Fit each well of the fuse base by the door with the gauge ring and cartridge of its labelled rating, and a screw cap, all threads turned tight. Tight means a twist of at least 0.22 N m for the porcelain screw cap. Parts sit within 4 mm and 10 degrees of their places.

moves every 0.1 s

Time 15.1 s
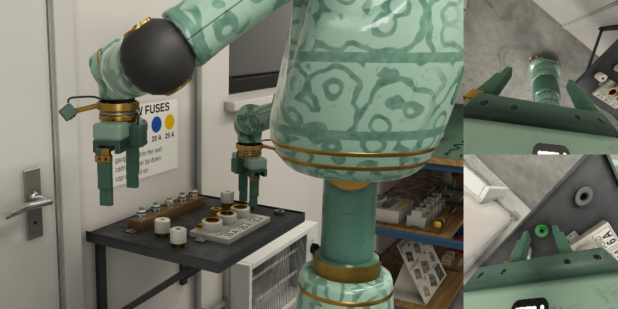C512 R512620646500600500547500412044e575535626 L453576508500600501519500598110e479514440

R501505499
hold
R500501500500500500474
hold
hold
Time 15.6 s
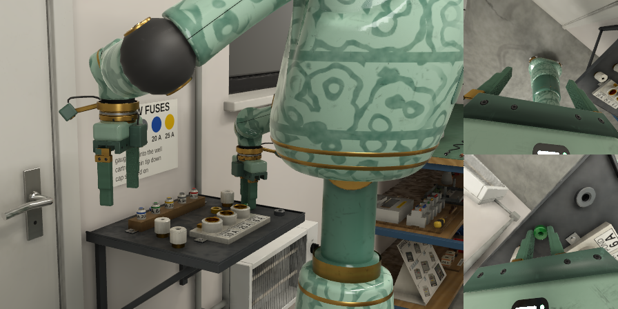C512 R512622646500600500547500412027e574536625 L453576507500600501519500598110e479514440

hold
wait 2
R500490499500507500500
R500478498500516500500
R499467491500523500500
R496463480500527500500
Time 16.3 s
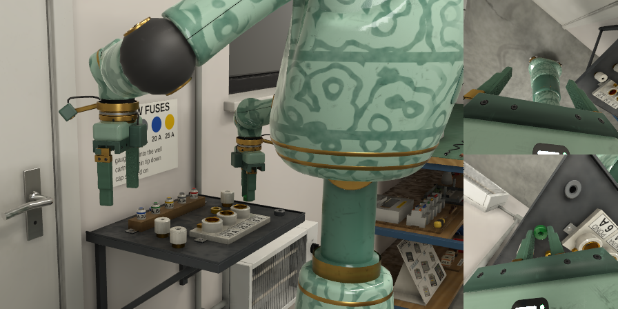C512 R512614645500600500528501404027e578536625 L453576508500600501519500598110e479514440

R492472466500529500500
R490485455499530500500
R489496453499530500500
R490502457500530500500
R493507469500530500500
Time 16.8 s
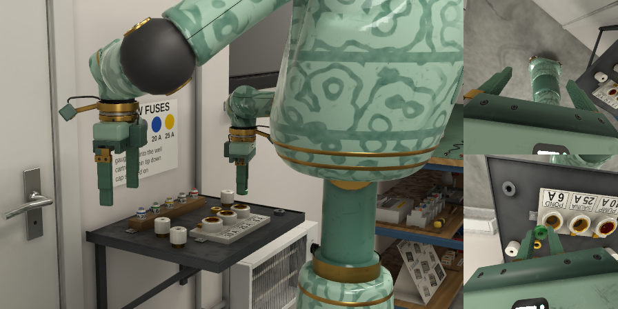C512 R507606626500600500480500402027e578542610 L453576507500600501519500598110e479514440

R496509482500528500500
R498507492500518500500
R499505498
R500502500
hold
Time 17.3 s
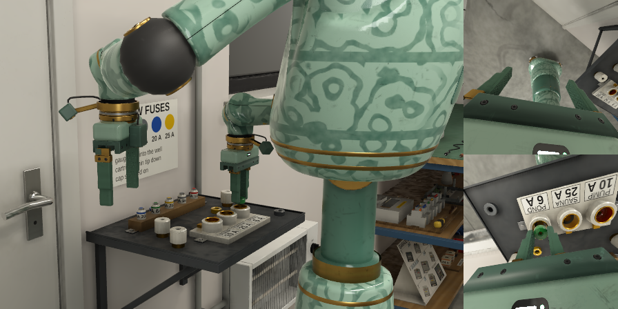C512 R506610619500600500450500414027e576545603 L453576508500600501519500598110e479514440

R501500500
hold
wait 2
R501502500
R501504499
R501506499
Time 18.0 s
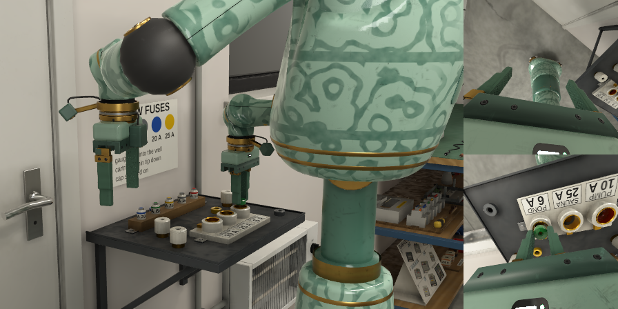C512 R506611619500600500450500413027e576545603 L453576507500600501519500598110e479514440

R501507500
R500506500
R500503500500500500510
R500501500500500500508
hold
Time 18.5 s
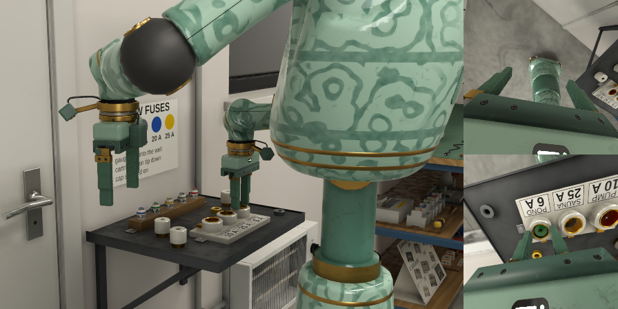C512 R506613619500600500450500413035e576545603 L453576507500600501519500598110e479514440

hold
hold
hold
R497492505
R491485512500500500509
R480486523
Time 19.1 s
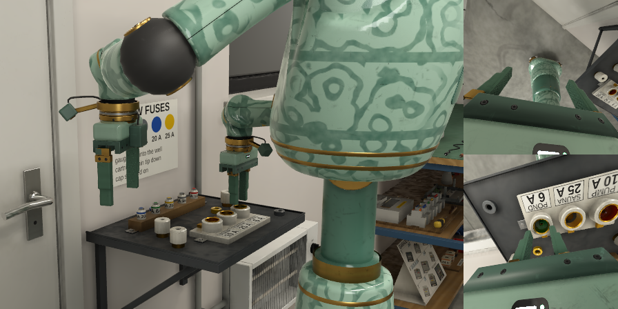C512 R504610621500600500450500413040e574545604 L453576507500600501519500598110e479514440

R472494533
R469504537
R472512533
R482517521
R493517509
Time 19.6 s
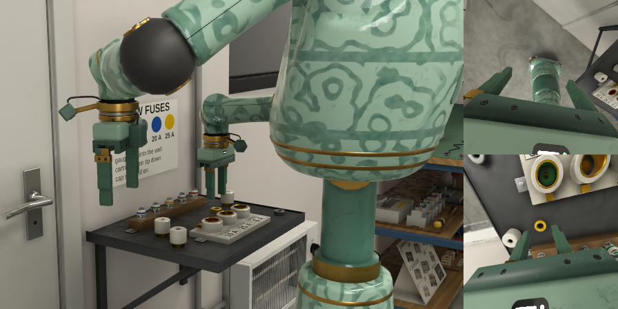C512 R490613637501600500450500413044e557543613 L453576508500600500519500598110e479514440

R499512502
R500506500500500501500
R500503499
hold
hold
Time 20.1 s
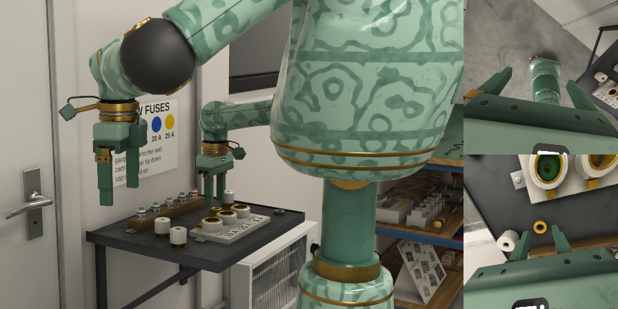C512 R490617637500600500450500413044e556543613 L453576507500600501519500598110e479514440

R501500500
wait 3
R501503499
R502506499
R502508499
R501508499
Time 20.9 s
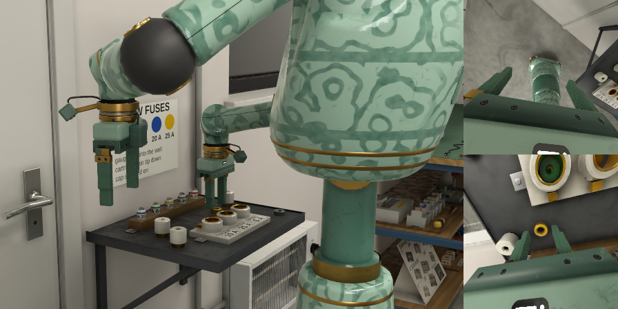C512 R491619637500600500450500413044e556543613 L453576507500600501519500598110e479514440

R500506499
R500505500
R500503500
R501501500500500500474
hold
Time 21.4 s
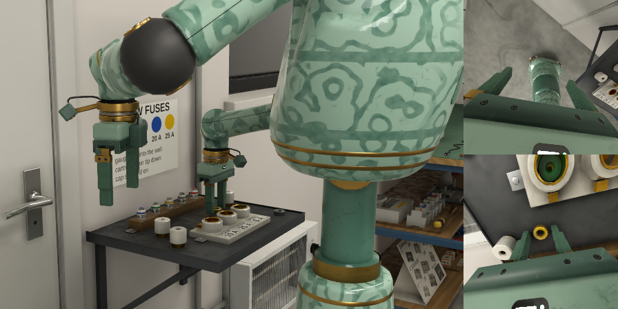C512 R491622637500600500450500413043e555543613 L453576507500600501519500598110e479514440

hold
R500500500
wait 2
R501488499
R501475496
R503465487
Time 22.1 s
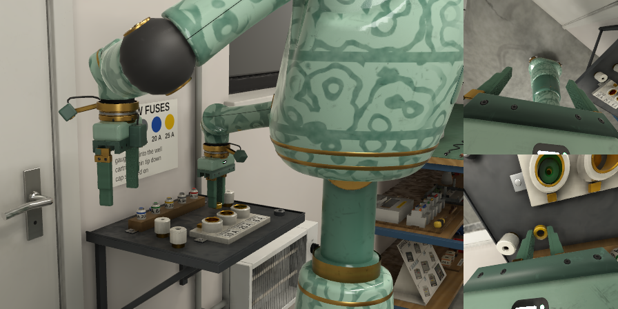C512 R491617636500600500450500413026e557543613 L453576508500600501519500598110e479514440

R506462475
R509473460
R512488450
R512497446
R511502450
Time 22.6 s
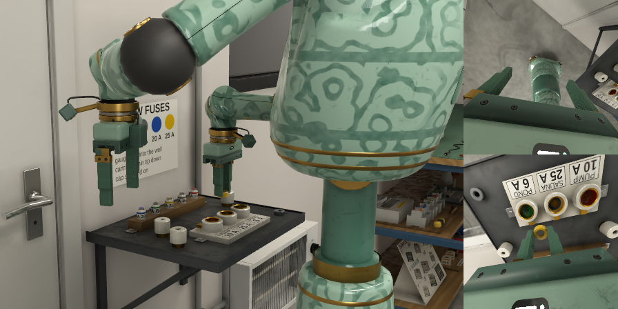C512 R495606618500600500450500413026e567547602 L453576507500600501519500598110e479514440

R508507464
R505509479
R503508490
R501505497
R500502500
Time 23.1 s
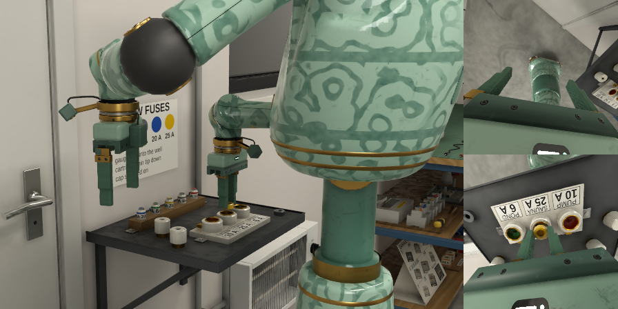C512 R498609605500600500450500413026e570547596 L453576508500600501519500598110e479514440

hold
hold
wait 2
R499502500
R498505500
R499507500
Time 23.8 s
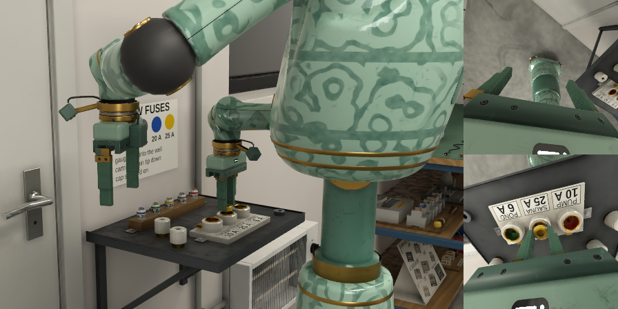C512 R498610605500600500450500413026e569547596 L453576507500600501519500598110e479514440

R500507500
R501506500
R501504500500500500510
R500502500500500500509
hold
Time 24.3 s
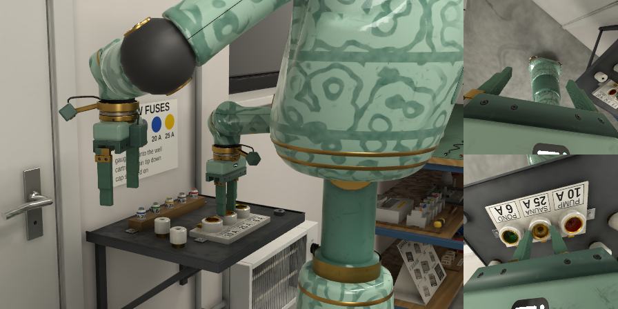C512 R498613605500600500450500413035e569547597 L453576507500600501519500598110e479514440

hold
hold
hold
R499490500
R495480503500500500503
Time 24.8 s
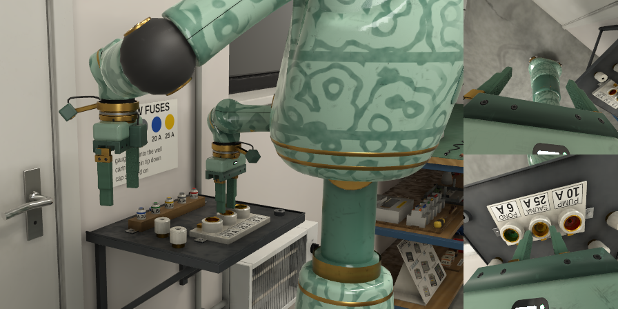C512 R497610605500600500450500413036e569547597 L453576507500600501519500598110e479514440

R483478510
R471481518
R462488523
R458495525
R456499526
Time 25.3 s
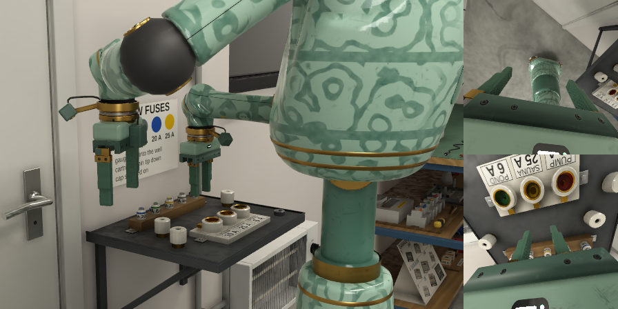C512 R480604616501600500450500413038e553547600 L453576508500600501519500598110e479514440

R456500526
R459501525
R465502522
R476505515
R486508508
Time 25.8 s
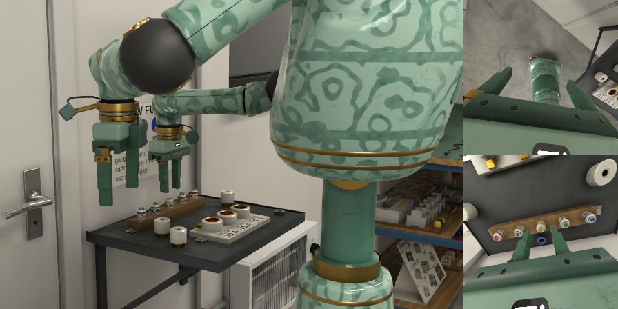C512 R462606626501600500450500413038e531539608 L453576508500600501519500598110e479514440

R494508504
R499505501
hold
hold
R500500500
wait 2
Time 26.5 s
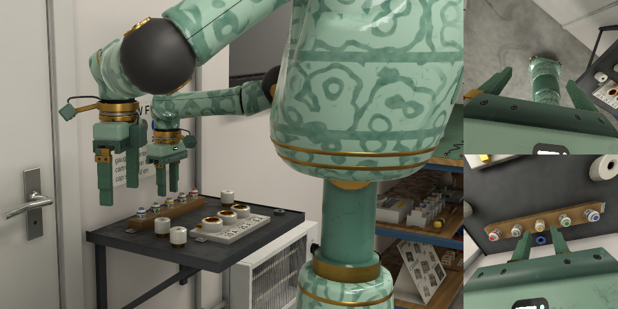C512 R461608627500600500450500413038e529537608 L453576507500600501519500598110e479514440

hold
R501505500
R502510500
R501513500
R501514500
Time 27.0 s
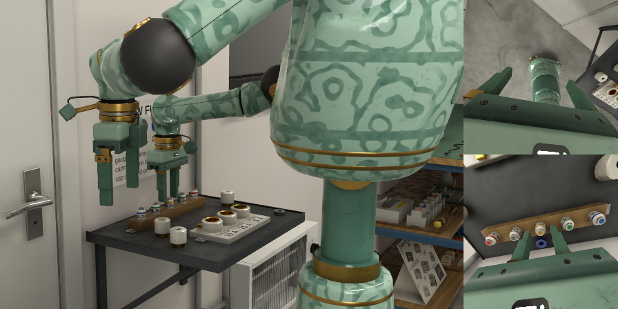C512 R461612627500600500450500413038e528537608 L453576507500600501519500598110e479514440

R501512500
R500508500
R500504500
R500502499500500501474
hold
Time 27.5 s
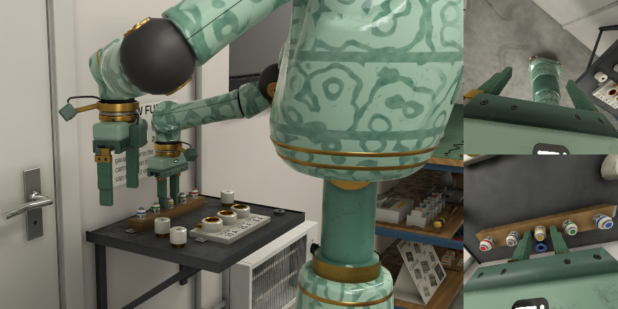C512 R461616627500600500450500413022e527536608 L453576507500600501519500598110e479514440

R500500500500500500500
hold
hold
hold
R501488500
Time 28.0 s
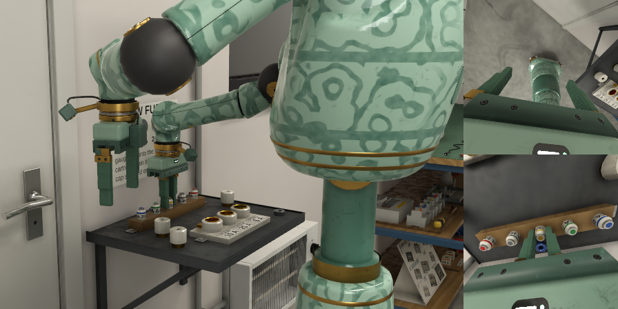C512 R461616627500600500450500413020e527536608 L453576507500600501519500598110e479514440

R502476499
R510467494
R521465487
R535474480
R544488474
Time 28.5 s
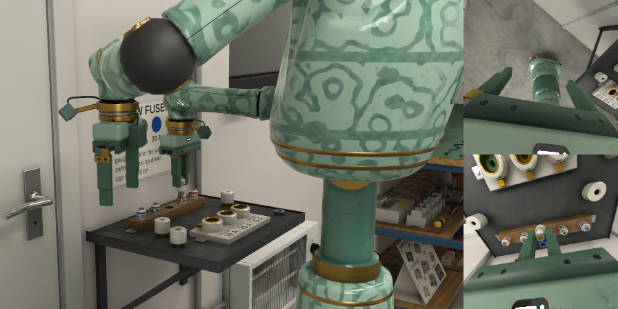C512 R472601620499600500450500413020e540543604 L453576507500600501519500598110e479514440

R548497472
R548500471
R546502472e546506484
R542504474
R531507482
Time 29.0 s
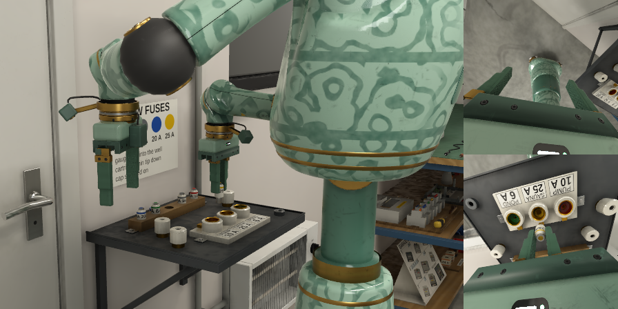C512 R495601607499600500450500413020e565548595 L453576507500600501519500598110e479514440

R518509489
R508508495
R502505498
R500502500
hold
hold
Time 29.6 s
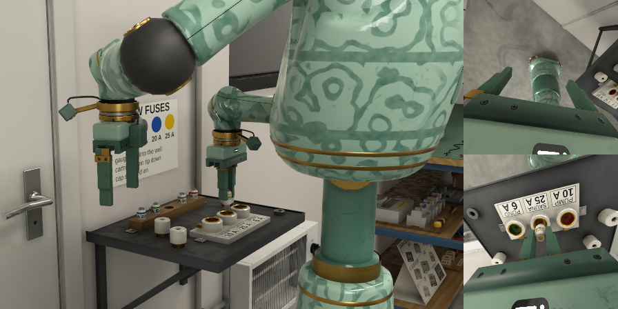C512 R498604605500600500450500413020e570548594 L453576507500600501519500598110e479514440

R500500500
hold
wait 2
R500504500
R500509501
R500512501
